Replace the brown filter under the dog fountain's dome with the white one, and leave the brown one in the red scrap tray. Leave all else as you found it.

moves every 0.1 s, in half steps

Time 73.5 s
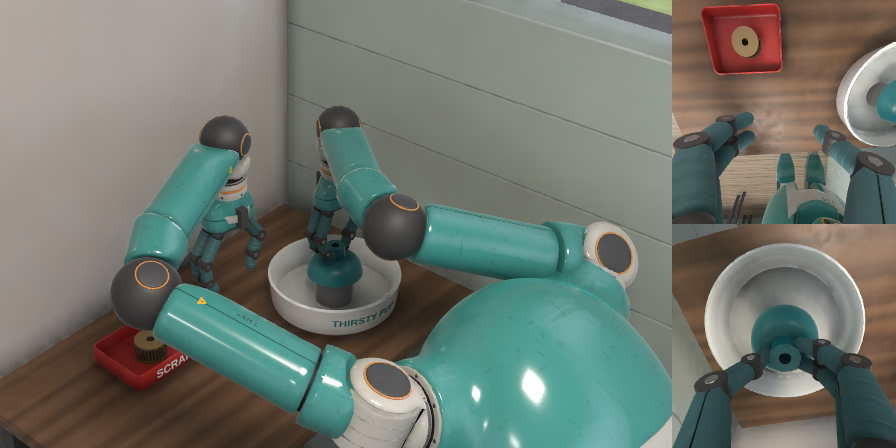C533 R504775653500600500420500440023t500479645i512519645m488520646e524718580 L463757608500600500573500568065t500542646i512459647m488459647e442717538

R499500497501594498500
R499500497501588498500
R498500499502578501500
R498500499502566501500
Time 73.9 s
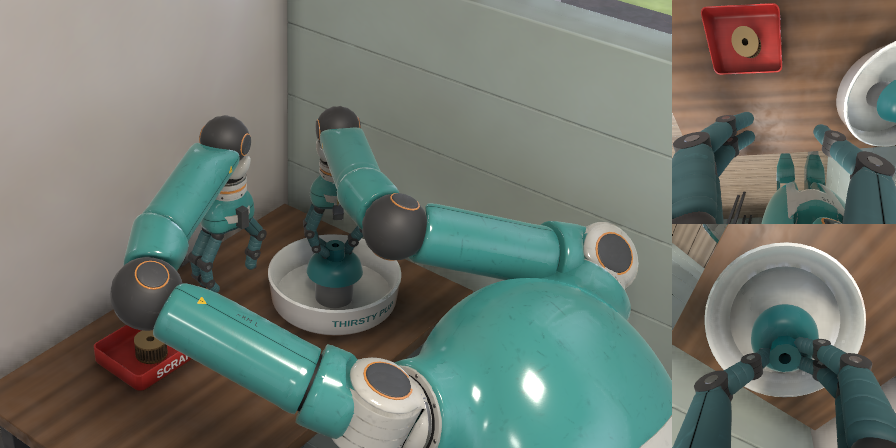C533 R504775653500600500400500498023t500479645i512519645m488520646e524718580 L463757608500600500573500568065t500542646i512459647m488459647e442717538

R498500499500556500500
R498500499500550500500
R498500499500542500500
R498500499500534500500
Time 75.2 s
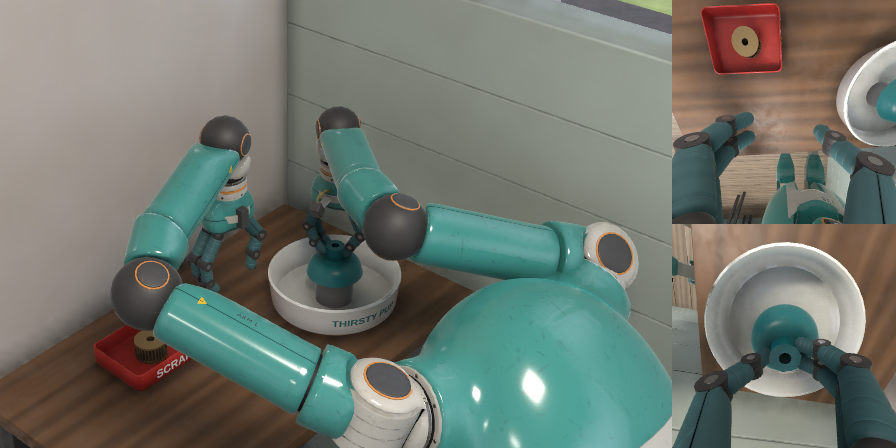C533 R504775653500600500409500542024t500479645i512519646m488521646e524718580 L463757608500600500573500568065t500542646i512459647m488459647e442717538

R498496499500494500500
R500484500t500499500i500501500m500501500
R500466500t500498500i500503500m500502500e507476505
R502444501500500500500t500492500i500509500m500508500
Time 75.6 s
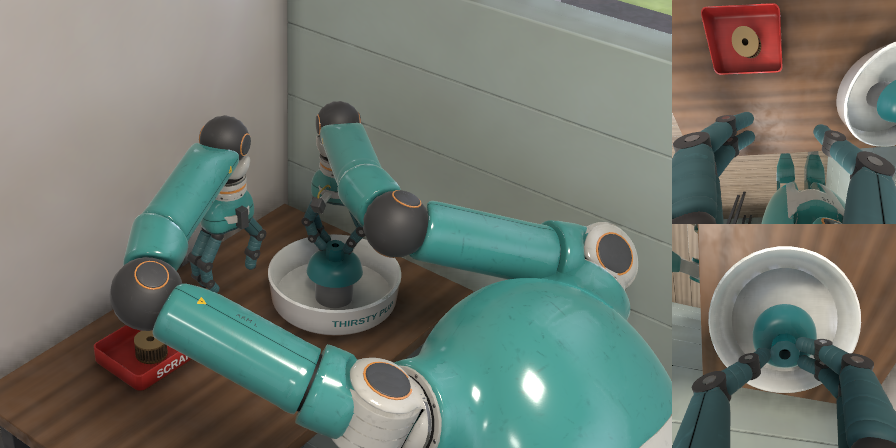C533 R504772653500600500408500539028t500476646i512521646m488523646e525715580 L463757608500600500573500568065t500542646i512459647m488459647e442716538

R508432497500496500500t500483500i500518501m500517500
R525432490500492500500t500477500i500524501m500523500
R542436484500488500500
R553446479498484499500m500511500
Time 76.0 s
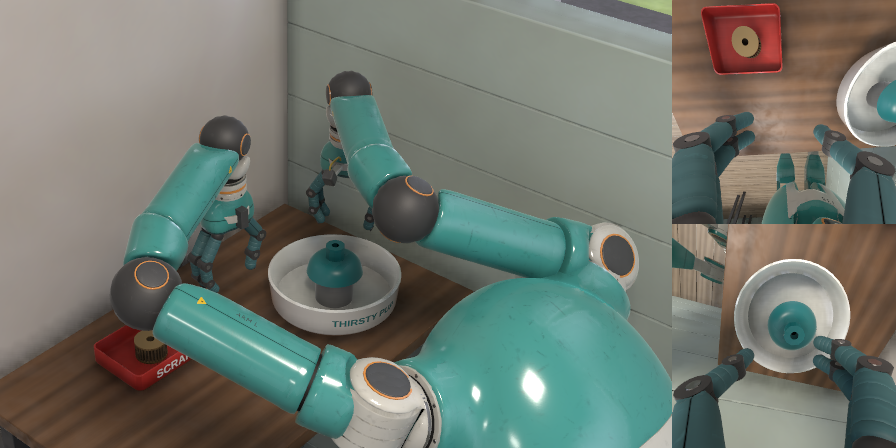C533 R509757651499600500406499534071t500455646i512543647m488543647e528709578 L463757608500600500573500568065t500542646i512459647m488459647e442716538

R555454480498482499500i500505500e513484477
R544468485500484500500t500498500e505498482
R530478490500490500500e500506489
R515490495
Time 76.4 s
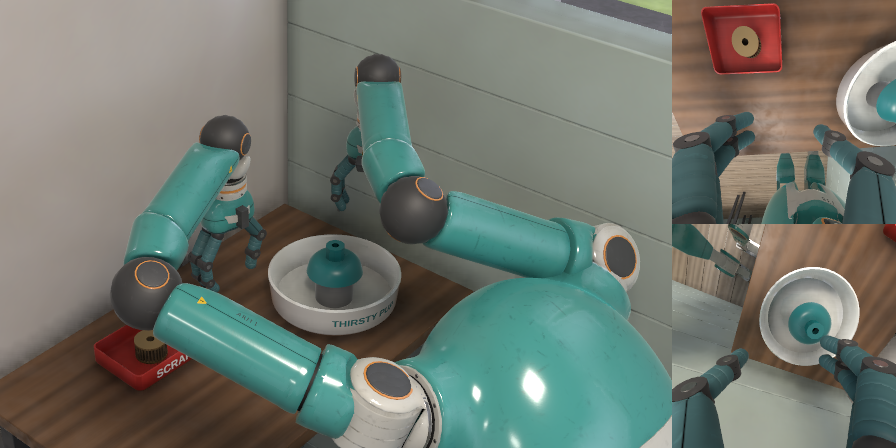C533 R519749648499600500403499523079t500451646i512548647m488547647e529707574 L463757608500600500573500568065t500542646i512459647m488459647e442716538

R505498498499498497500
hold
hold
hold
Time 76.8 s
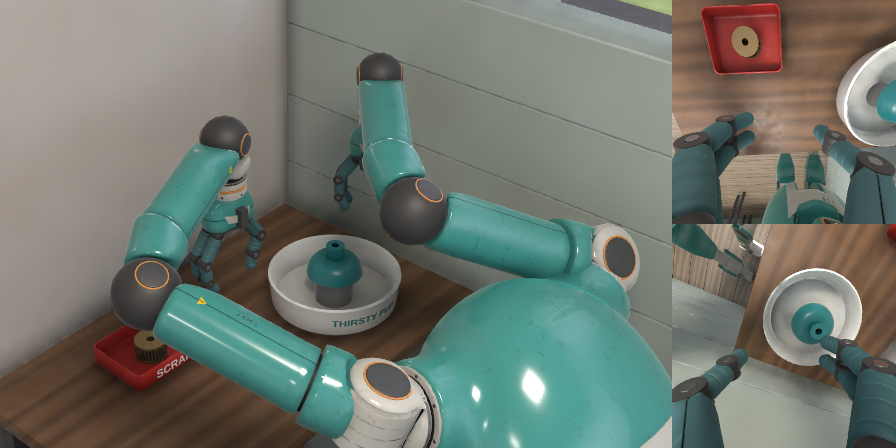C533 R520749647500600500403500522079t500451646i512548647m488547647e529707574 L463757608500600500573500568065t500542646i512459647m488459647e442717538

hold
hold
hold
hold
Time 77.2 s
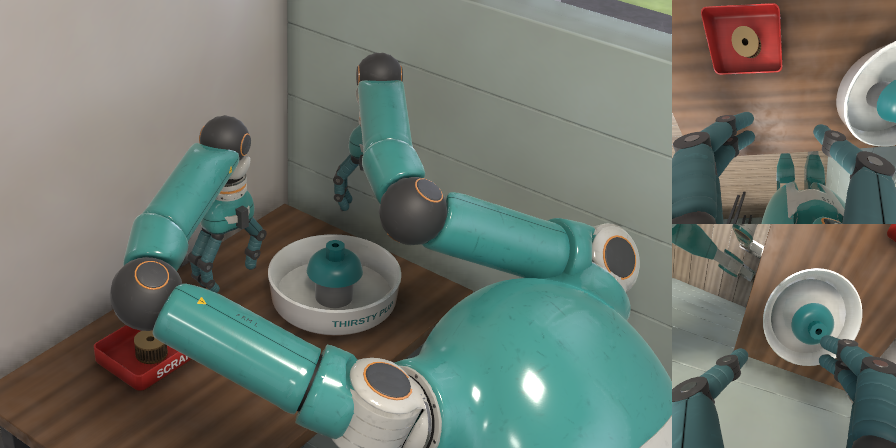C533 R520749647500600500403500523079t500451646i512548647m488547647e529707574 L463757608500600500573500568065t500542646i512459647m488459647e442717538

hold
hold
hold
hold
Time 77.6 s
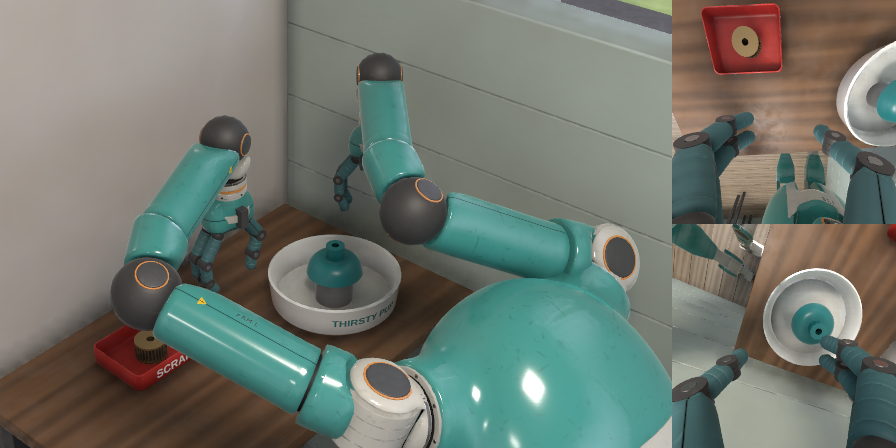C533 R520749647500600500403500523079t500451646i512548647m488547647e529707574 L463757608500600500573500568065t500542646i512459647m488459647e442717538

done
